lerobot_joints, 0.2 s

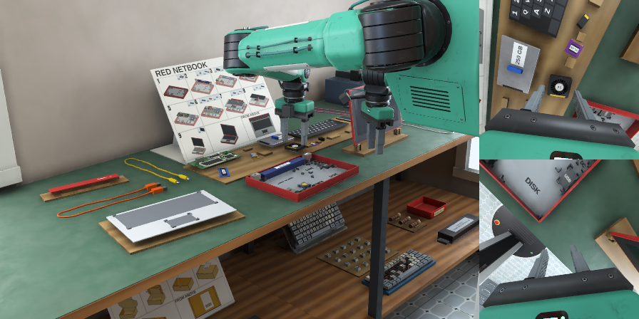R joints 86 39 -117 132 -114 70 38, 363 -143 61, -1 1 -100, 86 -51 -1, 45. L joints 81 2 -104 69 86 -73 -11, 613 -84 46, 0 0 -100, -99 -17 0, 58. Torso joints 674. Base. Camera -519 1151 582, 70 -63 -34, -67 -74 -3
{"right_j1.pos": 85.7, "right_j2.pos": 39.5, "right_j3.pos": -117.2, "right_j4.pos": 132.3, "right_j5.pos": -113.5, "right_j6.pos": 70.0, "right_j7.pos": 38.4, "right_grip.pos": 41, "left_j1.pos": 80.7, "left_j2.pos": 1.5, "left_j3.pos": -104.1, "left_j4.pos": 69.0, "left_j5.pos": 86.0, "left_j6.pos": -73.1, "left_j7.pos": -11.0, "left_grip.pos": 53, "t1.pos": 673.9, "forward.pos": 0.0, "left.pos": 0.0, "turn_left.pos": 0.0}

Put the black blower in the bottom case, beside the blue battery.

{"right_j1.pos": 85.7, "right_j2.pos": 39.5, "right_j3.pos": -117.2, "right_j4.pos": 132.3, "right_j5.pos": -113.5, "right_j6.pos": 70.0, "right_j7.pos": 38.4, "right_grip.pos": 41, "left_j1.pos": 79.7, "left_j2.pos": 1.4, "left_j3.pos": -104.4, "left_j4.pos": 68.3, "left_j5.pos": 85.3, "left_j6.pos": -72.4, "left_j7.pos": -11.3, "left_grip.pos": 53, "t1.pos": 673.9, "forward.pos": -0.1, "left.pos": -0.1, "turn_left.pos": 0.0}
